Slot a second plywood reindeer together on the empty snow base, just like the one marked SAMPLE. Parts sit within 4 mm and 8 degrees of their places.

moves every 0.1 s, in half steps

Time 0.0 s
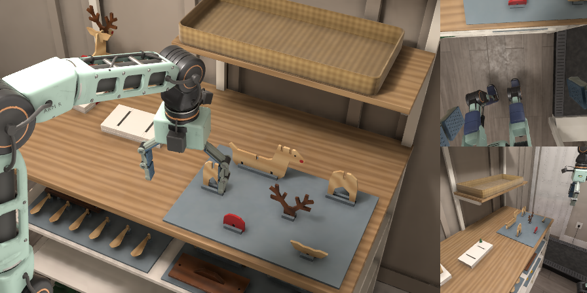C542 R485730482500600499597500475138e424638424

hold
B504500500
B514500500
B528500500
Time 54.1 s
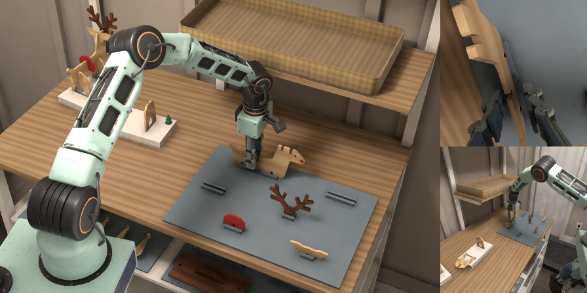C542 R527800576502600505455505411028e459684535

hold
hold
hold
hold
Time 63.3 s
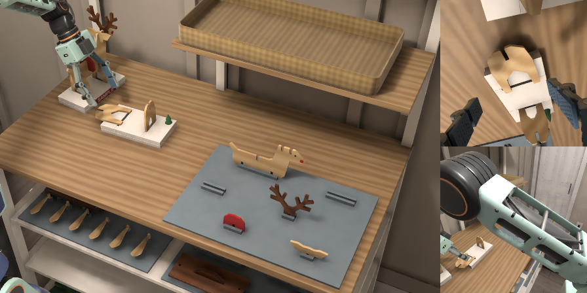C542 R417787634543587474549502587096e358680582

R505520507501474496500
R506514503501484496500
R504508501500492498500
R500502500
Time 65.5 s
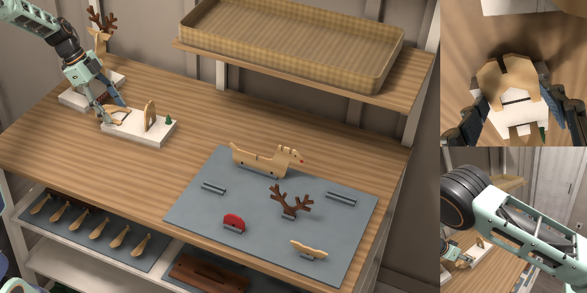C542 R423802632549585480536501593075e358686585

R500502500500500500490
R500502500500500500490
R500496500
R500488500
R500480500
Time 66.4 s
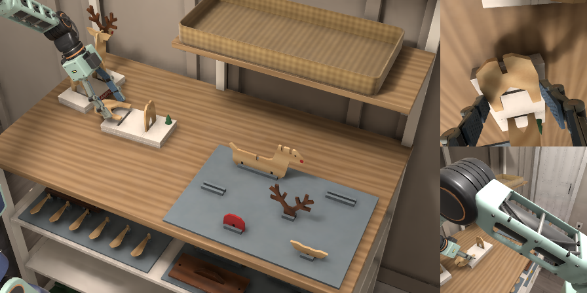C542 R423797632549585480536501593075e358683584

hold
hold
hold
R502490490502502502500
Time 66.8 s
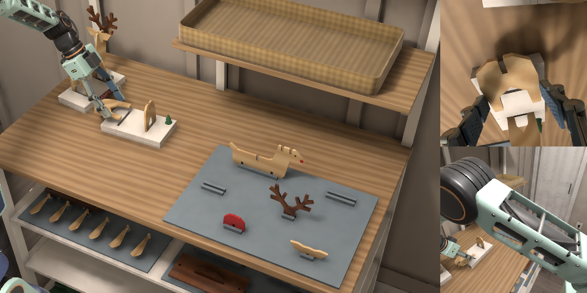C542 R423796632549585480536501593075e358683584

R504478476503506505500
R509460451506516513500
R513450427509524520500
R522448410512532526500
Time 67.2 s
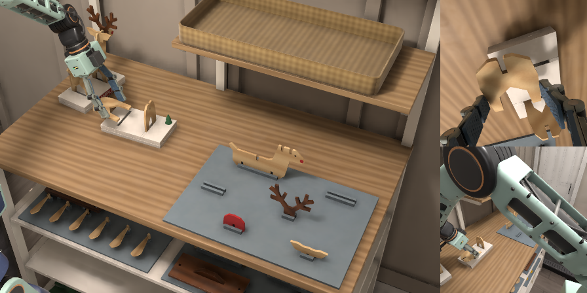C542 R425789623540589480546499589075e363672576

R529450402515540531500
R537460405521542532500
R542470412523542528500
R548482421524542527500
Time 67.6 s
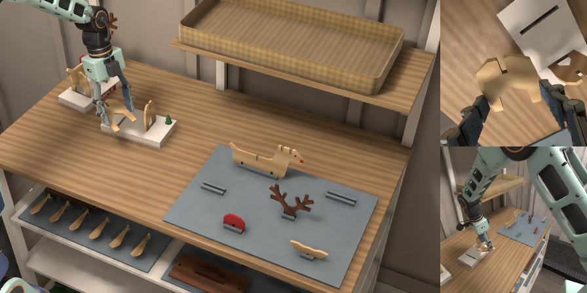C542 R432780602515598486570500571075e376659558

R557490429526542525500
R566496438528542523500
R569496445531542520500
R572492450534540516500e553500438
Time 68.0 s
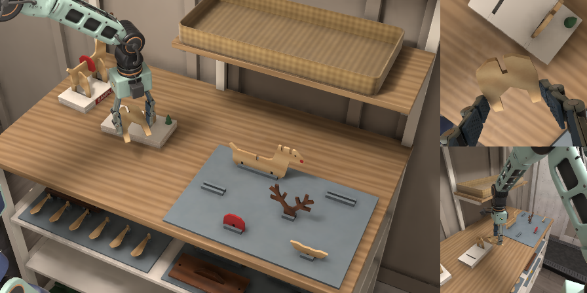C542 R445779589496600506589501546075e390656543

R574490450534542514500e548502435
R574490450535542510500
R572492450535542508500
R570494447535542506500
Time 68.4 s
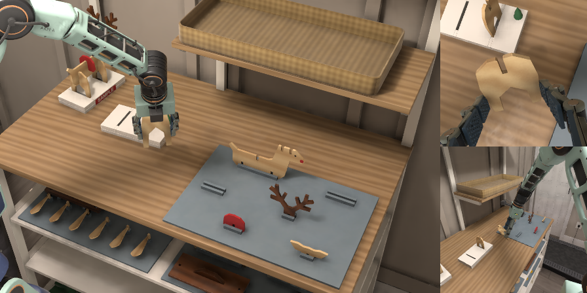C542 R462777576495593537599501512075e400657529

R572498446536540502500
R579508445535540498500
R583518444535542496500
R587534442536544494500
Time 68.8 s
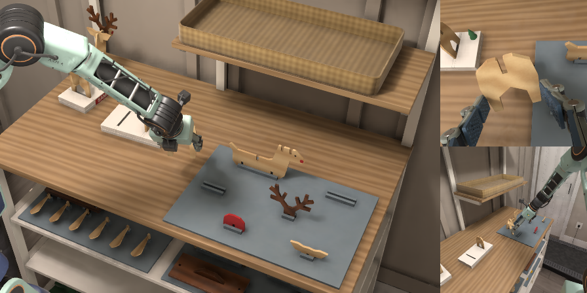C542 R480779565511580559598500481075e408661512

R589546445534542492500
R584558452530536491500
R572562462524530490500e549574427
R547552478516520493500
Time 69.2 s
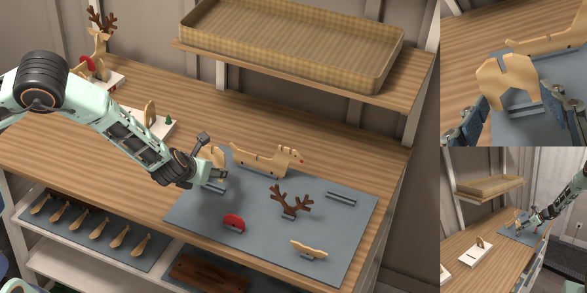C542 R496791554531565569591501457075e420675494

R519536493507510495500
R506520501503506496500
hold
hold
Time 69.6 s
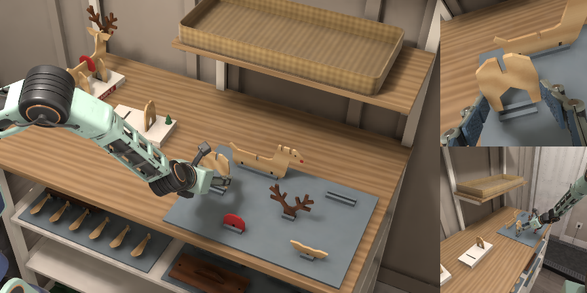C542 R498795554535563569589500454075e422680490

hold
hold
R498504500
R496508499
R494510499500498498500
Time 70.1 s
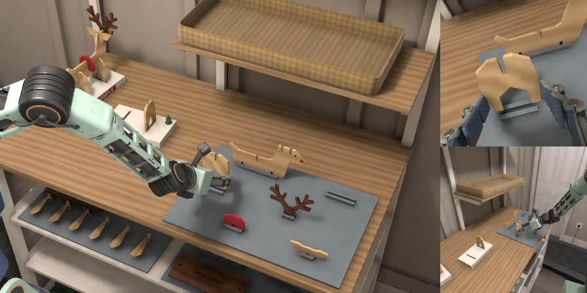C542 R497796554535563569589500454075e422681490

R494510499
R496512499
R498512500
R500508500
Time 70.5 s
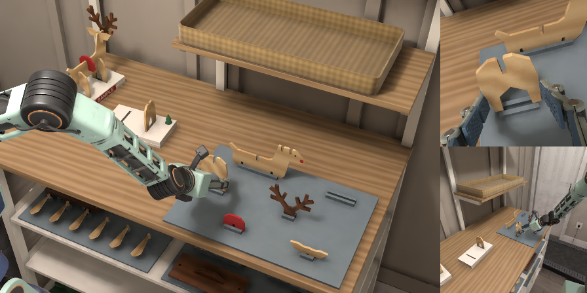C542 R497798554535563569589500455075e423682488

R502504502
R503502507
R505502507
R503502505504500499500
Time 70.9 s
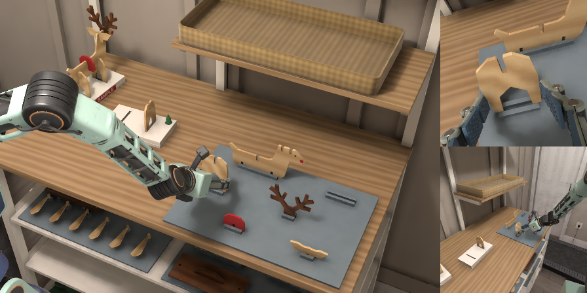C542 R497799555535563569589500455075e424683489

R500506500509500497500
R497508495509500495500
R495508493509500495500
R495506493509500495500
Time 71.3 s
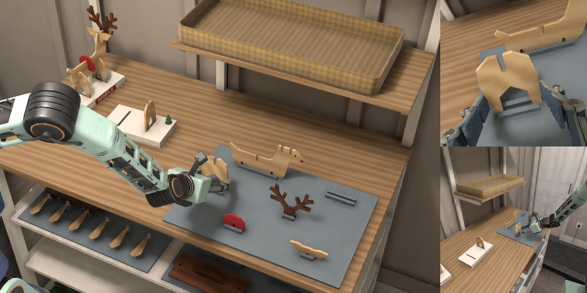C542 R497800555537559572589500455075e425687484

R495508491509500495500
R497508491507500497500
R499508494
R501506496500500500500
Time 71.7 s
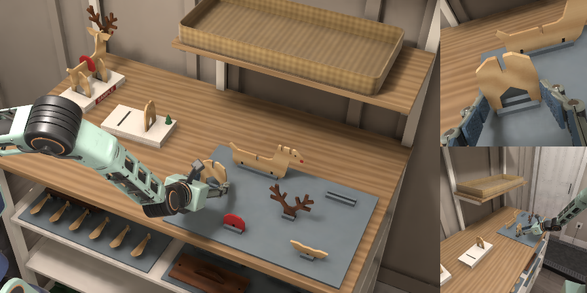C542 R496801553538553576589500455075e425691480

R498502498
R498502498500500500500
hold
R500502500500500500521
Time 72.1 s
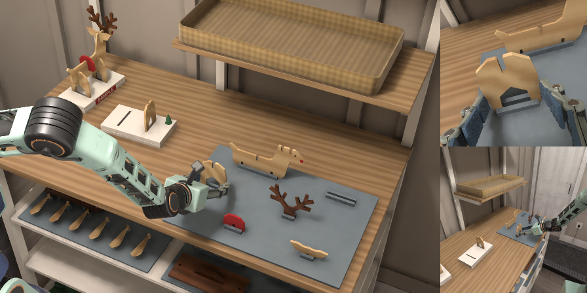C542 R496801553539552576589500455075e425691480

hold
hold
hold
hold
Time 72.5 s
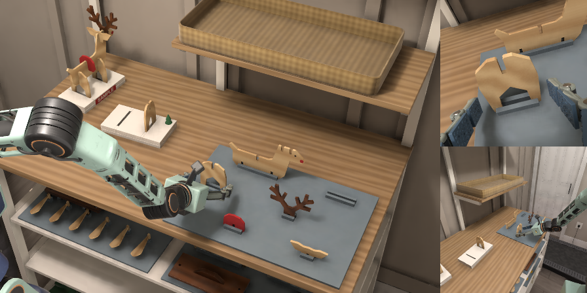C542 R496802553539552576589500455096e425691480

hold
hold
hold
hold
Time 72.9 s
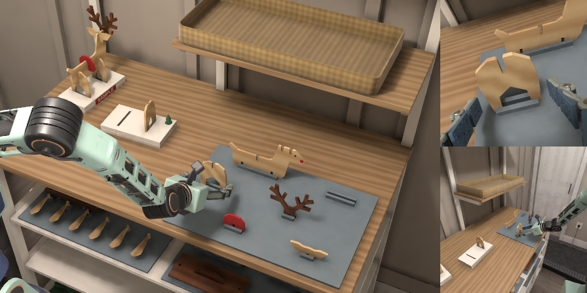C542 R496802553539552576589500455096e425691480

hold
hold
hold
R494494489
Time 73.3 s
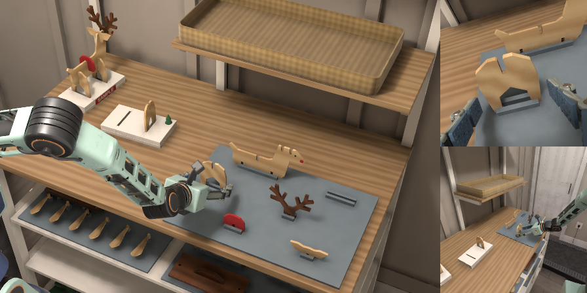C542 R496802553539552576589500455096e425691480

R489486480
R485478471498498500500
R481472468498496502460
R478466474493488505460
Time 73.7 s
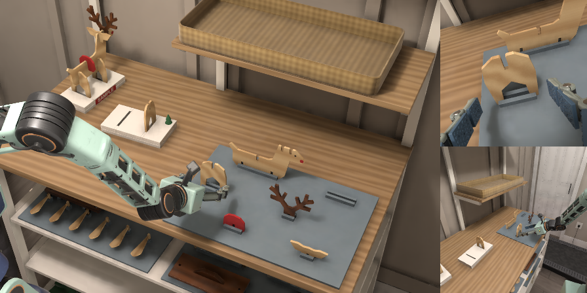C542 R493797547538553576590500456096e422686478

R475460483487478506460
R471454493479468506460
R466450496474460508460
R465452504470456507464
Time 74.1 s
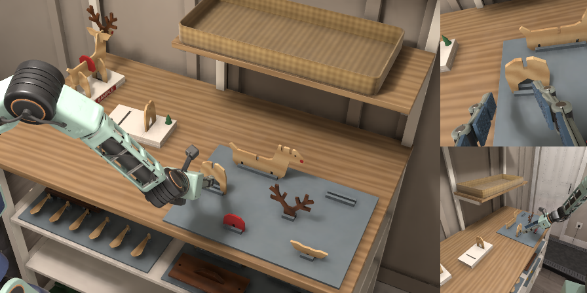C542 R487787545519565574597499476049e418674488

R466458510471456505500
R469464517471458503500
R472468519471458501500
R475472526472458499500
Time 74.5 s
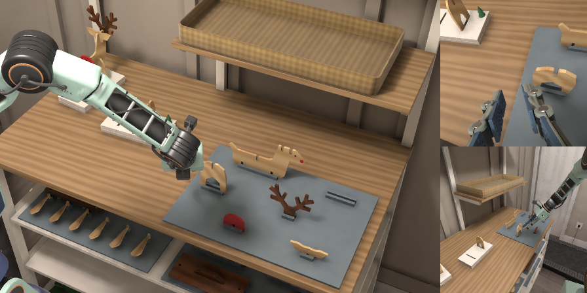C542 R480779548496580560600500508027e415667502

R474478530472458495500
R476482534473456493500
R477484537473456491500
R479490539473456489500
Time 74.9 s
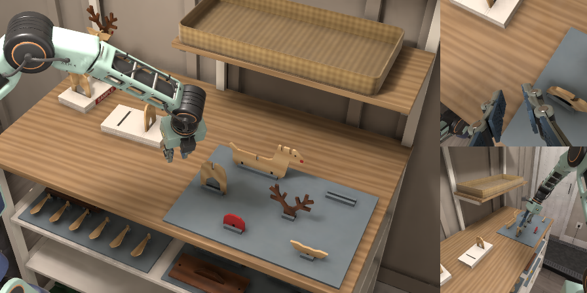C542 R475775554484590539592500539027e412665514

R479492541476456488500
R480496545476456486500
R481498548477456482500
R477500549479456480500
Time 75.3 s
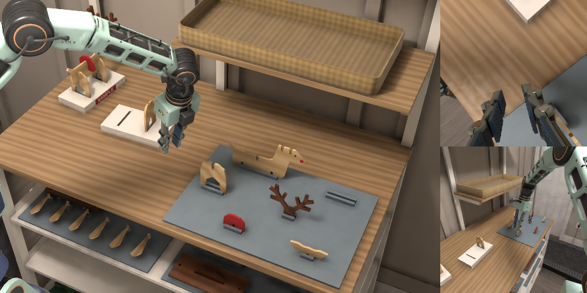C542 R470774564485597517574500567027e408664526

R473500550481456480500
R471500548485462481500
R472498544489466484500
R474498530494476489500
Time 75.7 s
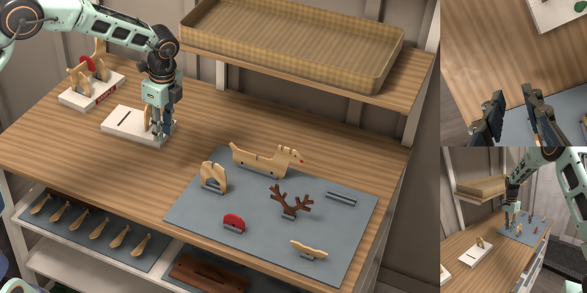C542 R465774574496600502551501586027e401661535

R480498521497486491500
R488498508499494496500
hold
hold
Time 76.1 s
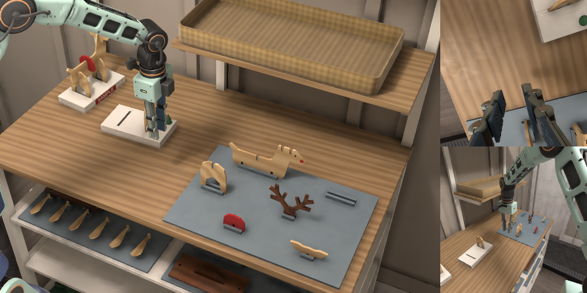C542 R462773577500600500545500589028e398659536

R502500500
hold
B500498500
B499494500
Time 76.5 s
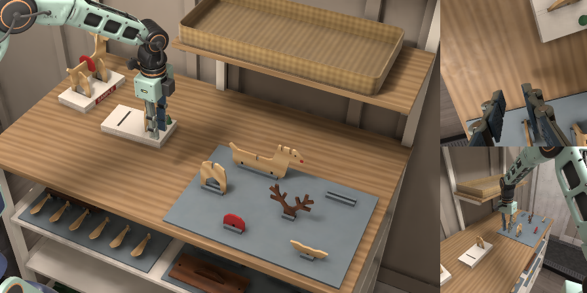C542 R462773577499600500545501589027e398659536

B497488500
B495482500
B494476500
B494471500
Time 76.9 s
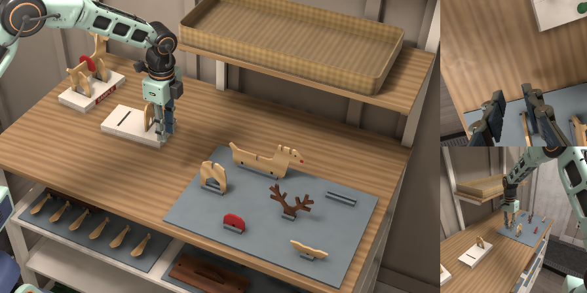C542 R467773574499600500546500589027e404659533

B493468500
B492467500
B492466500
B492465500
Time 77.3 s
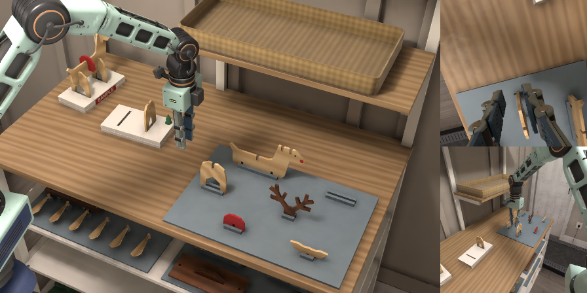C542 R482773566499600500546500589027e418659526

B493467500
B493469500
B494474500
B495478500
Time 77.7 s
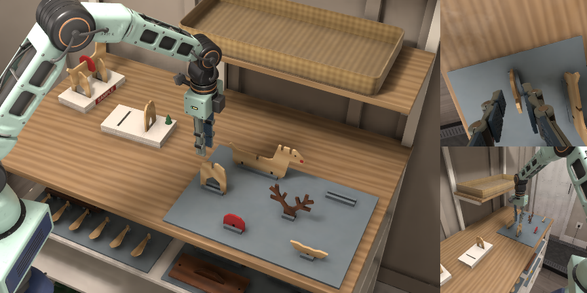C542 R494774560499600500546500589027e430659519

B496484500
B498490500
hold
hold
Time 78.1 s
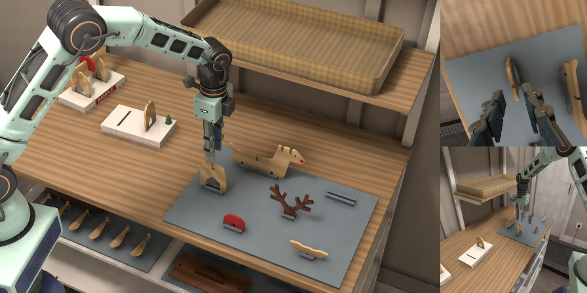C542 R499774557499600500546500589027e434659517

hold
hold
hold
R500508500
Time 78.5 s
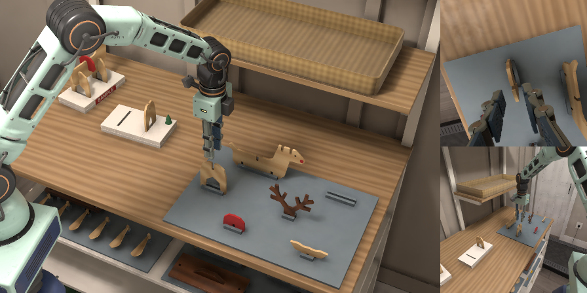C542 R498774558499600500546500589028e434659517

R500520498
R501540496
R501554496
R500562498498500500500
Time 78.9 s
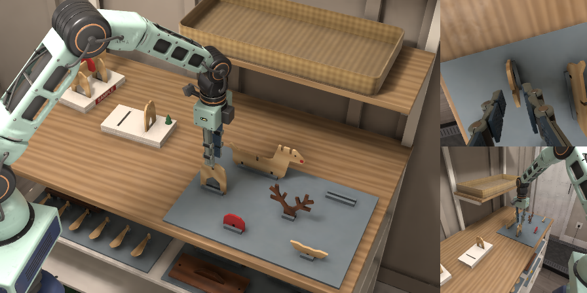C542 R498781557499600500546501589028e437662519

R500560498
R500544500
R500526500
R500510500
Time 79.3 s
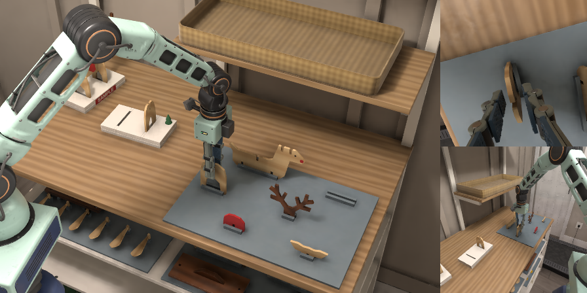C542 R498791557499600499546501589027e440666521

hold
hold
R500500500500500498472
hold
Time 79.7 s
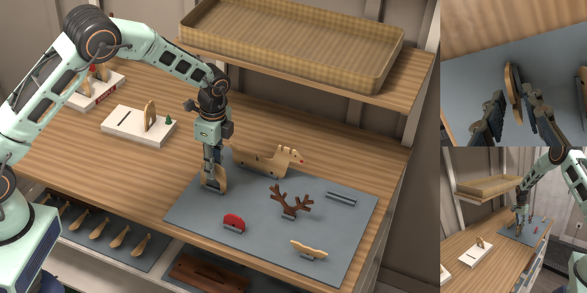C542 R498792557500600499545501589023e440666521

R500500500500500500500
hold
hold
hold
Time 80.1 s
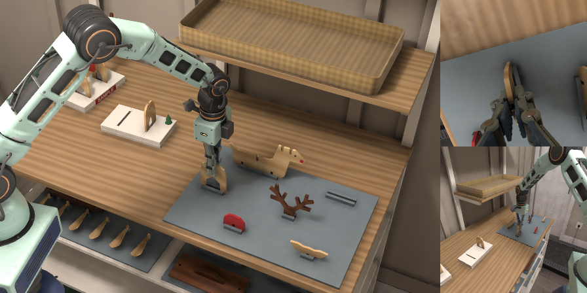C542 R498791557500600499545501589005e440666521

R500500500
R500494500
R500486500
R500480500
R500478500
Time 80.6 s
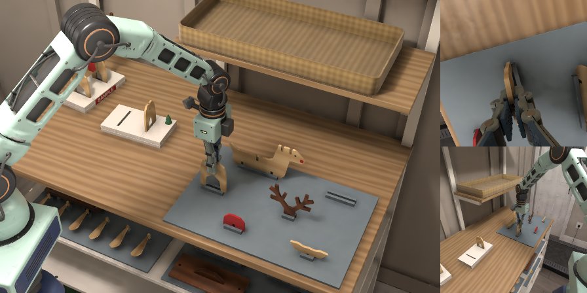C542 R498789557500600499545501589005e439665521

R500482500
R502486500
hold
R500498500
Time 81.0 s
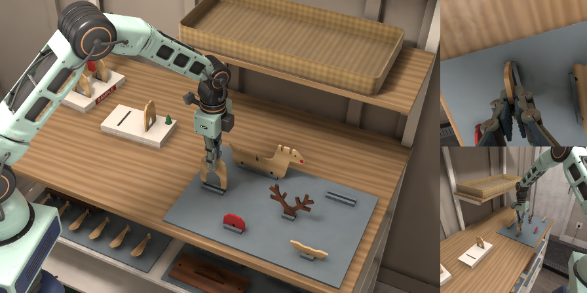C542 R499786557500600499546501589005e438664520

hold
hold
R495488503500502500500
R490474510500506500500
R478454522500514500500
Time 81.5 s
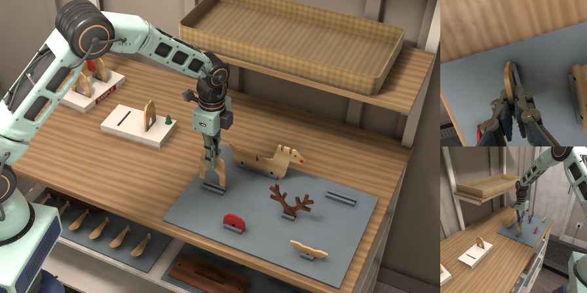C542 R497783558500600499547501588005e437662520

R463438536498522502500
R446428553497530504500
R434430566497538504500
R424440574497544504500
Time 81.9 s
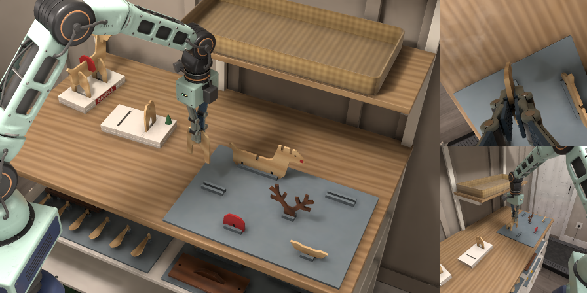C542 R487769569499600498566502575005e427656523

R417452579497548504500
R415468578497550504500
R417476577497552506500
R415480577499552506500
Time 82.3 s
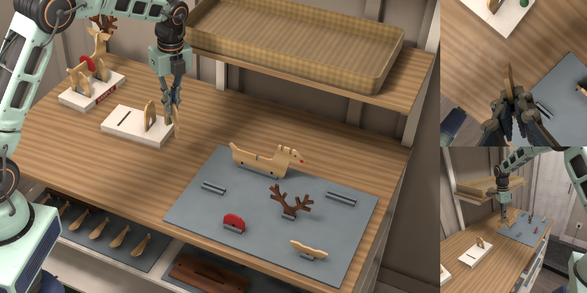C542 R469760586495600497589506546005e417655529

R416484573499552504500
R414488576501552504500
R417498579501552506500
R425520582501552506500
